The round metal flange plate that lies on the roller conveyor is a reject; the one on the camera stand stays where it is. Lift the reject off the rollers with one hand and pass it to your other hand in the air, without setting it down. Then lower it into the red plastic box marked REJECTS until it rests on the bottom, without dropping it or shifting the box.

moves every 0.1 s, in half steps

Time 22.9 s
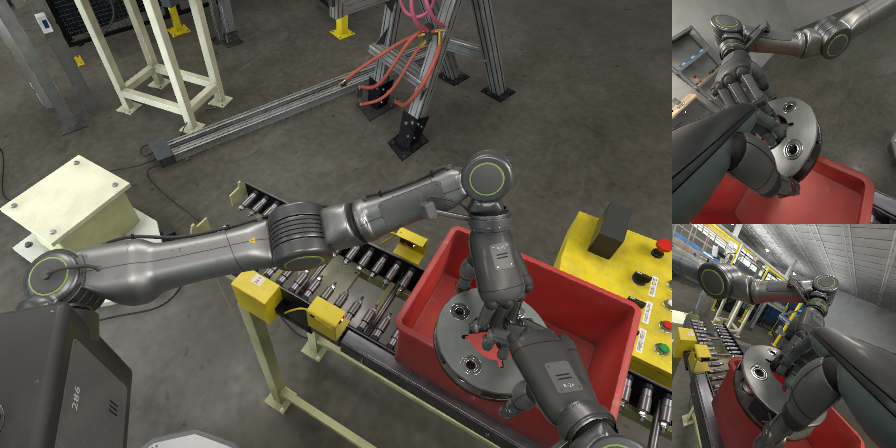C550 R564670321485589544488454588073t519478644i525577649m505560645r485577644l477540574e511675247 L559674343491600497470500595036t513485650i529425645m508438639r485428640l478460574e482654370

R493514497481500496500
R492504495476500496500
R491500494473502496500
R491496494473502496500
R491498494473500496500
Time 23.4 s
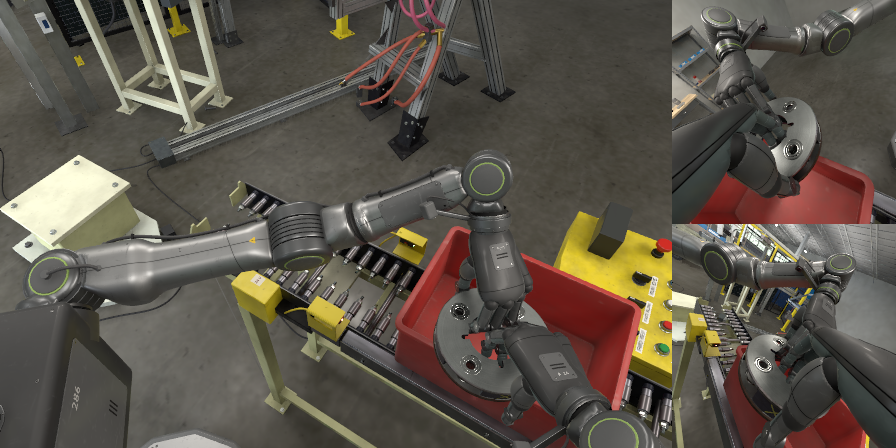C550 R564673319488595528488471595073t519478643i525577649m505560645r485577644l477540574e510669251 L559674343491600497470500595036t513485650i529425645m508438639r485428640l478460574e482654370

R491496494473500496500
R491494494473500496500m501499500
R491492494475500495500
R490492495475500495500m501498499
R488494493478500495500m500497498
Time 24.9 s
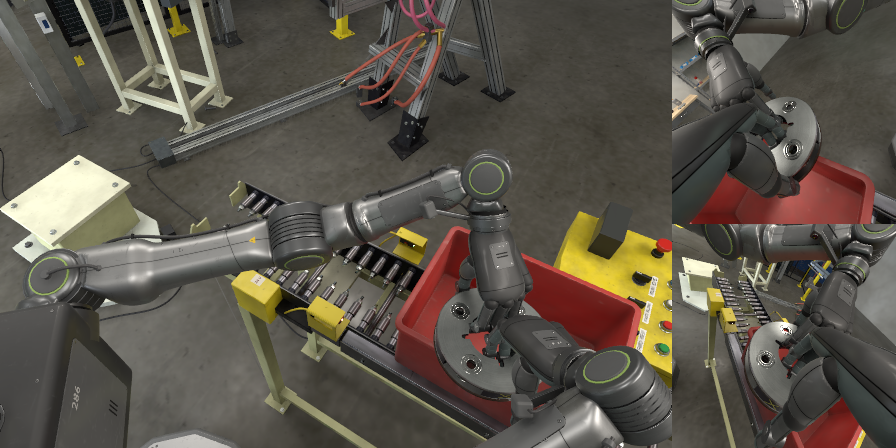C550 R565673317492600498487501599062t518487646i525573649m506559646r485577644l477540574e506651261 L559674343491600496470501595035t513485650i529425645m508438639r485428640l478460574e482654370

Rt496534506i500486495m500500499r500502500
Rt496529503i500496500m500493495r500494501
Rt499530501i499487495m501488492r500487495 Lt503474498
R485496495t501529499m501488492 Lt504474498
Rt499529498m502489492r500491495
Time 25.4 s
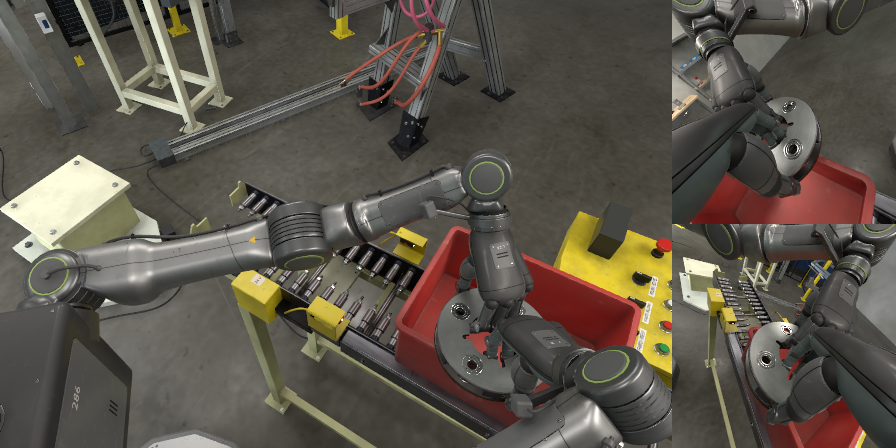C550 R565673317492600498486501599034t514510650i525568647m504556643r485571642l477540574e506652261 L559674343491600496470501596035t514485651i529425645m508438639r485429640l478460574e482654370

Rt498529499r500495498
Rt496529498i500489496
Rt495530498 Lt501473498
Rt494530497
Rr500494498
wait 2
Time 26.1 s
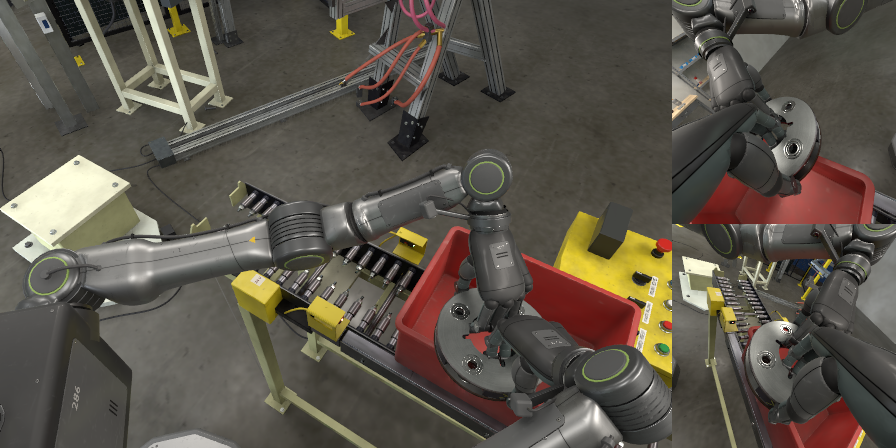C550 R565673317492600498487501599033t511511650i525568647m506556642r485573642l477540574e506651261 L559674343491600497470501596035t515485651i529425645m508438639r485429640l478460574e482654370

L487486499t513516499i500501500m500501500r500501500
Lt512525497
Lt512528496
L488504500504500502500t505521495i500501499m500500499r500500499
Lt498513496r500501499
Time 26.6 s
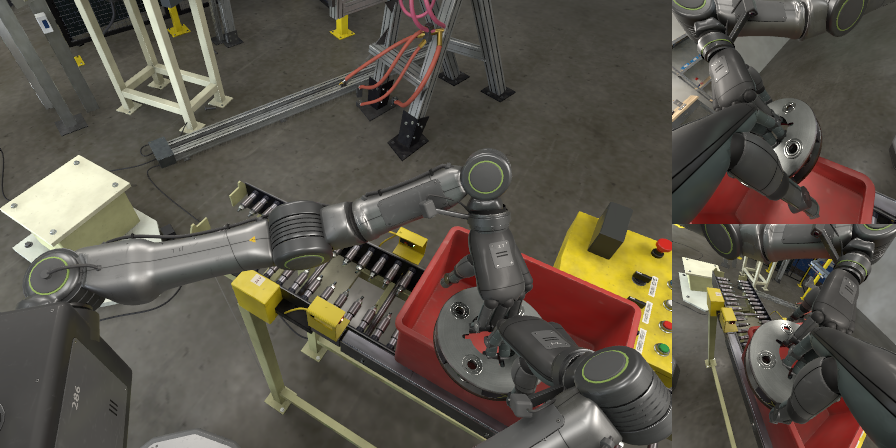C550 R565674317492600498487501599033t510512650i526568647m506557642r485573642l477540574e506652261 L559674343490599497470500596067t529515646i529424645m508437640r486428641l478460574e482654371

Lt495505499
R485486495 Lt494501500i500502500
hold
hold
hold
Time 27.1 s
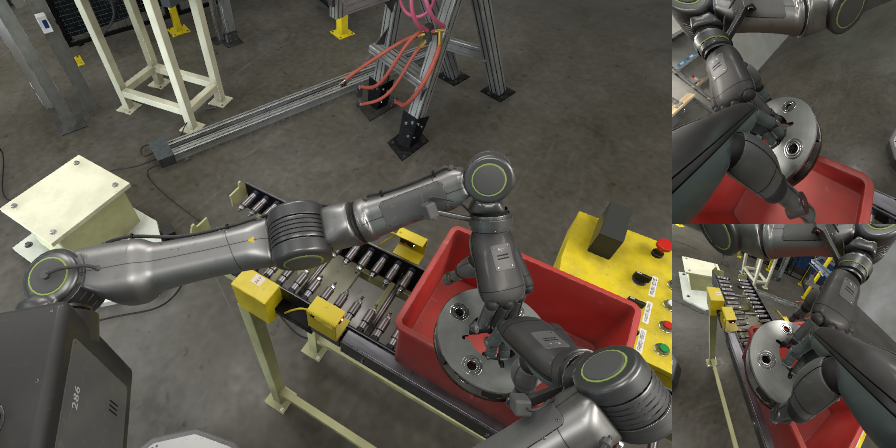C550 R565674317491600497487502599033t510513650i526569648m506557643r485574643l477540574e506652261 L559675343490599498471499596070t523517646i530424646m508437640r486428641l478460574e482652369

hold
hold
R485484495506500498500 L486492497497500499500r500502499
L486492497496500498500m500502499
R487482494509498499500
R488482496509498499500
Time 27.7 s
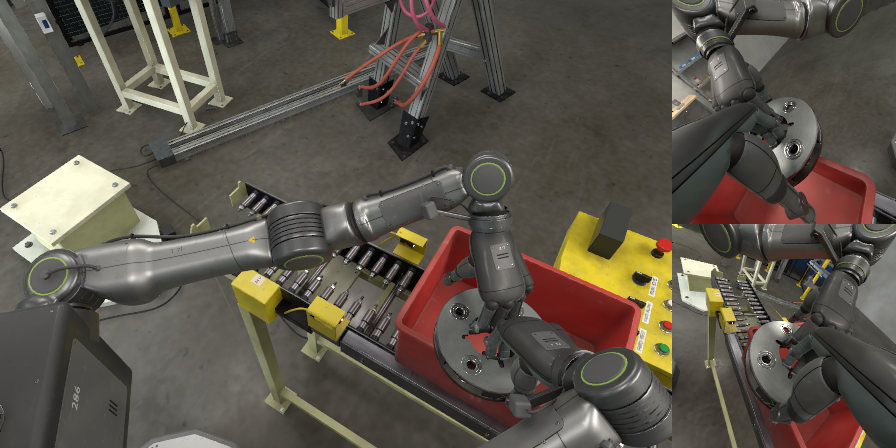C550 R565674317491600499488500599033t510513650i526569648m506557643r485574643l477540574e506653260 L559674343491599496471501596069t523517646i529425646m509437640r486428640l478460574e482653370

R488480496512498500500
R487480494 Lm499501499
R487480494512500500500t505527499 L484496498
R487478494512500500500t506526499
R490478495513498499500t506526499 L487498499494498499500
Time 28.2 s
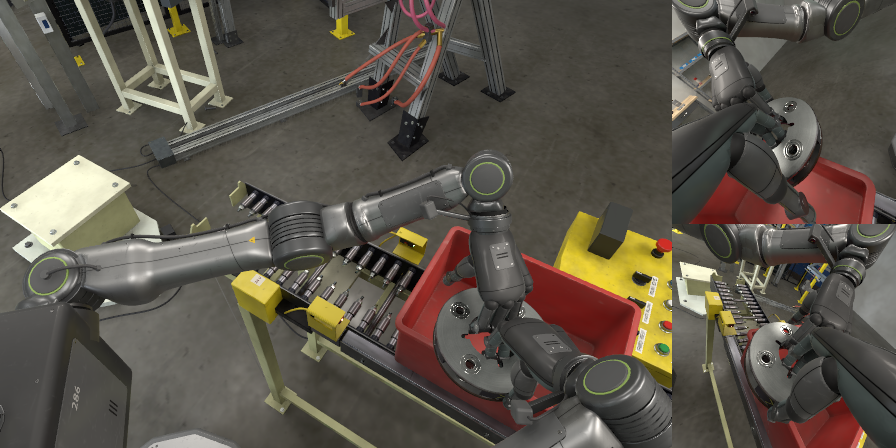C550 R564673317490600502488497599034t513512650i526570648m506557643r485574643l477540574e507655259 L559674343491600496471501596068t523517646i529425646m508438639r486428640l478460574e482653370

R490476495t503526499 L489500498489498498500
R491478497512500500500t500526499 L488500496484498494500
Rt498526498 L488502496481500493500
L490502495480500494500
L491502494480500494500
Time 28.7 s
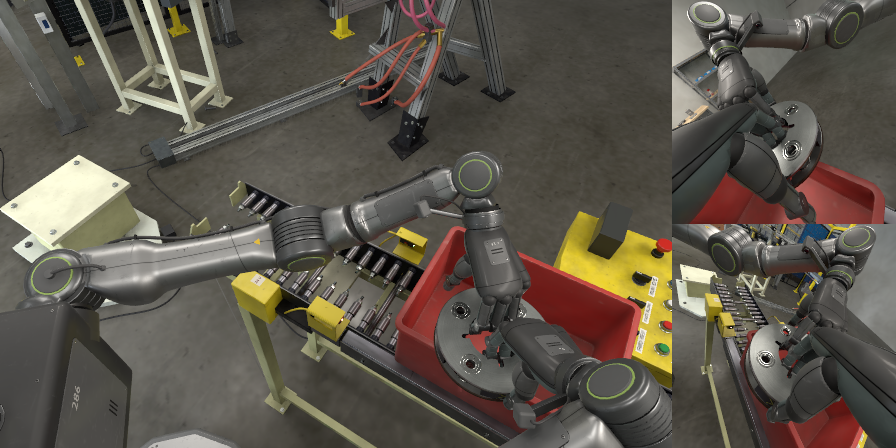C550 R565673317490599503487495599035t513512650i526571648m506557643r485573643l477540574e507655258 L559674342495599484471514595068t523517646i529426645m508438639r486429640l478460574e482661375

L490498492480500494500
L490498492480500494500
L493496493480500494500
L492498495481500496500
L494496494481500496500t499509496
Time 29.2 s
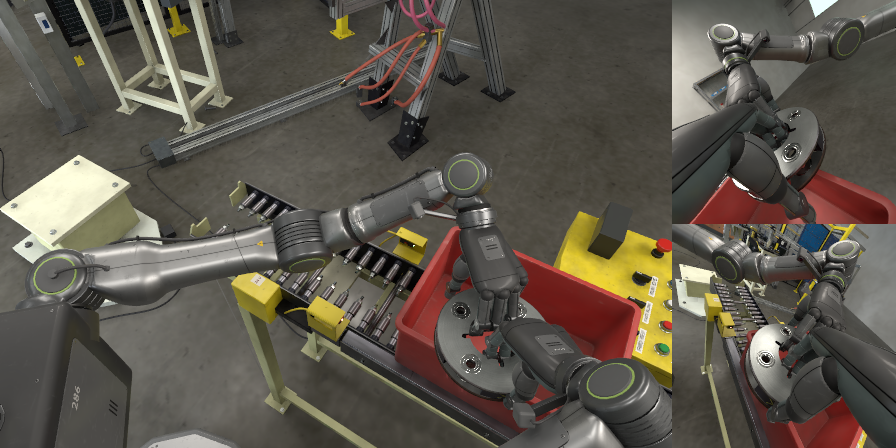C550 R565673317490599503487496599035t513512650i526571648m506557643r485573643l477540574e507655258 L559674340499595469472530591068t523518645i529426645m508438639r486429640l478460574e482669379

L491494494481500493500t498514494
L491486494482498495500t498515493
L491482497485498495500t499510494
L492476498491498497500t499509495
L490474499496498498500t499506496
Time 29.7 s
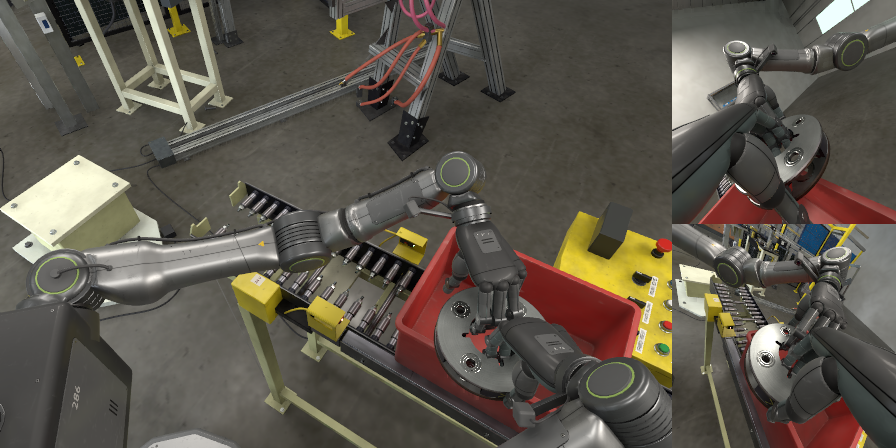C550 R565672317490599503487495599034t513512650i526571648m506557643r485573643l477540574e507655259 L560672339503591459472540587085t520534638i529426645m508438640r486429640l478460574e481674383

L487464506499494498500
L483454518500488500500
L475448540503482501500
L470446557504478502500
L466452569507478503500
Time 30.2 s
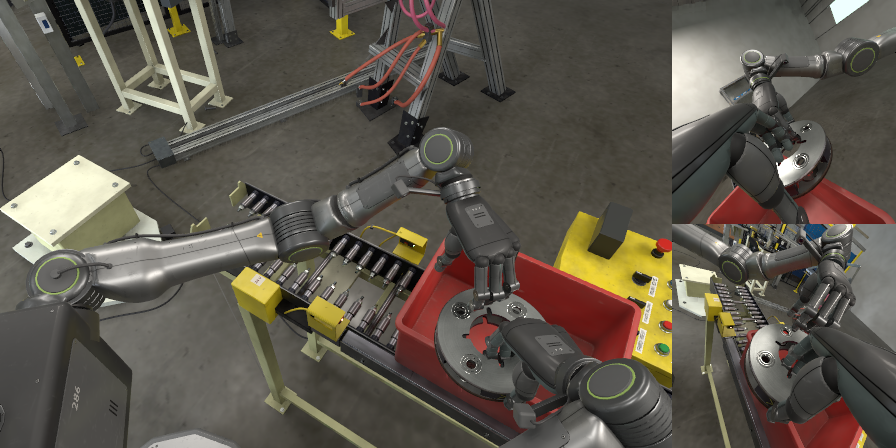C550 R565673317490599503487496599035t513512650i526571648m506557643r485573643l477540574e507655258 L557662347507592461462539584087t520536636i529426645m508438639r486429640l478460574e479673388

L465458575507478503500t500501500
L467466567507482503500
R490482495 L471470554504484502500
L479478537504488502500
L485484524
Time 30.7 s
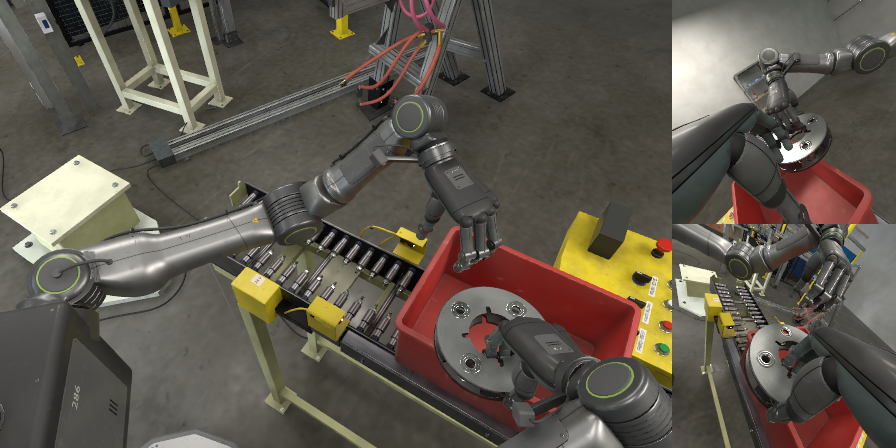C550 R565673317490599503487496599035t513512650i526571648m506557643r485573643l477540574e507655258 L552656360510593466450535580084t520534638i529426645m508438639r486429640l478460574e476672399

L488490510
hold
hold
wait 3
L491496497
L489498498
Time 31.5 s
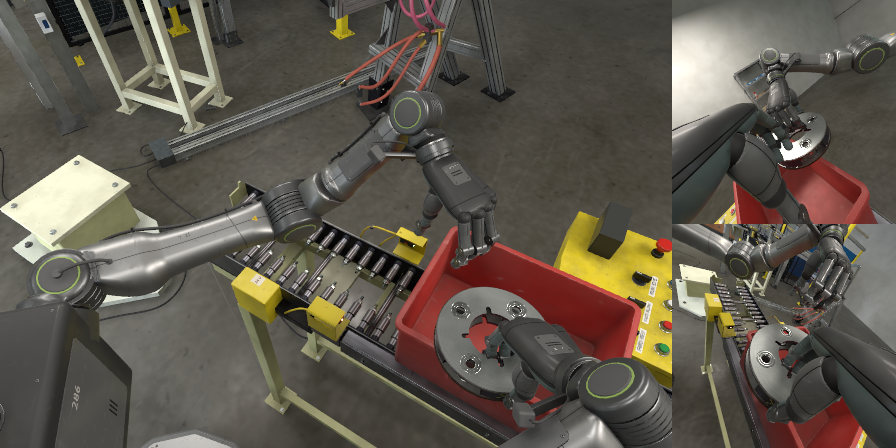C550 R565673317490599503487496599035t513512650i526571648m506557643r485573643l477540574e507655258 L551656361510594466450534580084t520534638i529426645m508438639r486429640l478460574e475671400

L489498498
hold
L491496497
hold
hold
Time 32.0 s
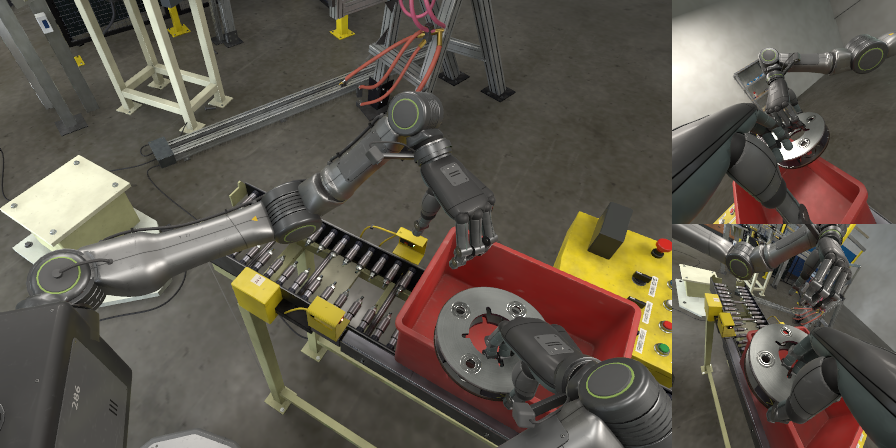C550 R565673317490599503487496599035t513512650i526571648m506557643r485573643l477540574e507655258 L550656361510594466450534580084t520534638i529426645m508438639r486429640l478460574e475672400

R491482497 L489494505500498500500
R491482497509502499500 L483494514502496499500
L473492532502494499500
R490482499 L464492547502494499500
R491484501509504499500 L452488569504492500500
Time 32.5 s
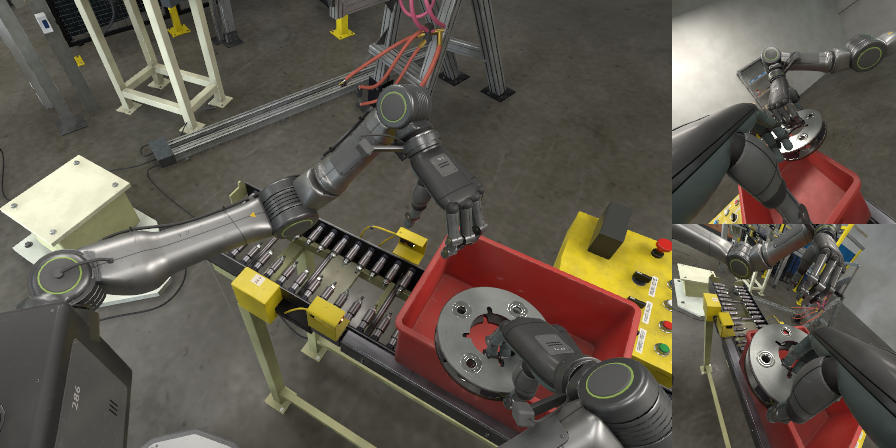C550 R565673317490599503488496599035t513512650i526571648m506557643r485573643l477540574e507655258 L547655368511594467447533578084t520534638i529426645m508438639r486429640l478460574e473674405

R493484504509508499500 L443488584504490500500
R494486506509512499500 L435488594506488498500
R498486508509514499500 L432488598504486500500
R501488509509518499500 L431488599507486500500
R504474509512522500500 L432488598506488501500
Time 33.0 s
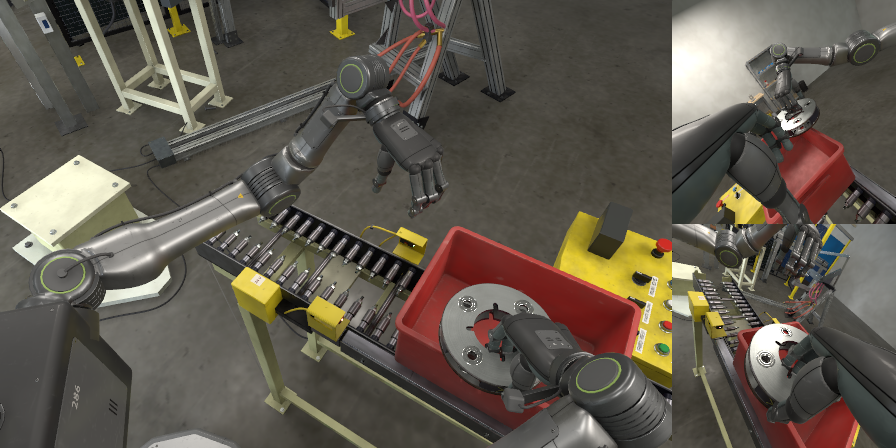C550 R566674320490599504499496600035t513512650i526571648m506557643r485573643l477540574e507658259 L534654390515595473440530574084t520534638i529426645m508438639r486429640l478460574e462675422

R505474511513524499500 L432486598507488500500
R506478513513526499500 L432486598506488501500
R504488514512528500500 L432486598506486498500
R505492516509528499500 L435488594506488498500
R505488516509526499500 L441490586504488500500
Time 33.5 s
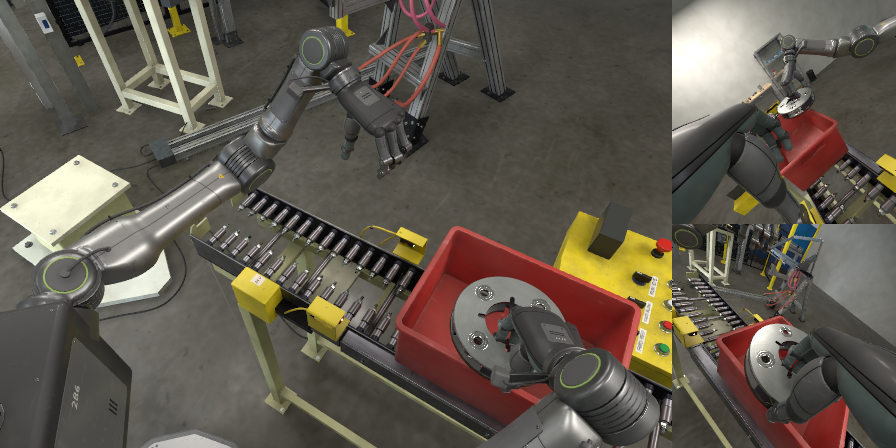C550 R569674324490599507520495598035t513512650i526571648m506557643r485573643l477540574e508663259 L520652413518596479433528569084t520534638i529426645m508438639r486429640l478460574e446673438

R505486516508526497500 L446488575506490501500
R504488514508526497500 L455490560506492501500
R507488515508528497500 L463490545504494500500
R507488515508528497500 L475494531
R507488515508528497500 L481494519
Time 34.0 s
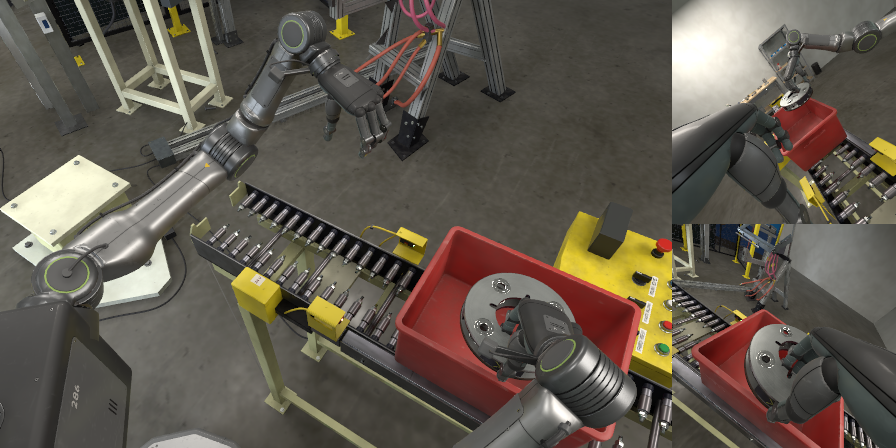C550 R571675328490599509541496591035t513512650i526571648m506557643r485573643l477540574e507667261 L513651426519596482429526566084t520534638i529426645m508438639r486429640l478460574e436671446

R505488516509526496500 L488494508500498500500
R504488514507526496500
R506488513507528496500
R506486513507528496500
R507488515507528496500 L492496495
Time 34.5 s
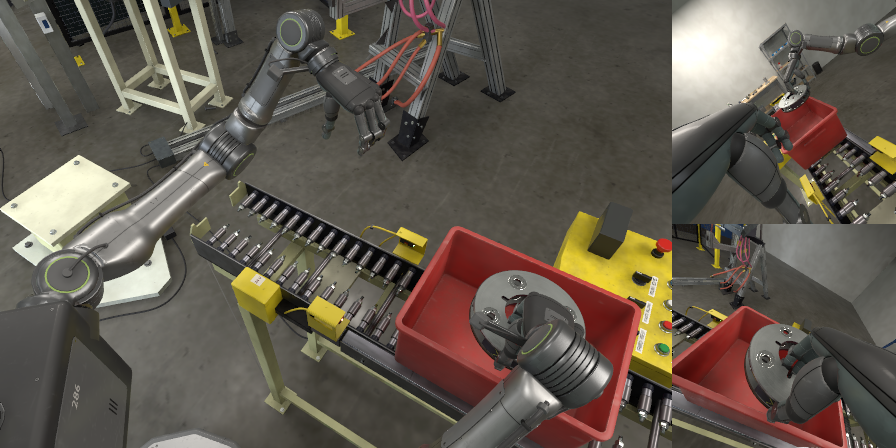C550 R574677332490599510559497581035t513512650i526571648m506557643r485573643l477540574e506669264 L512651427519597482429526565084t520534638i529426645m508438639r486429640l478460574e435671447

R505488516507526496500
R505488516506526494500
R506486513506526494500
R506486513506528494500
R507486515506528494500
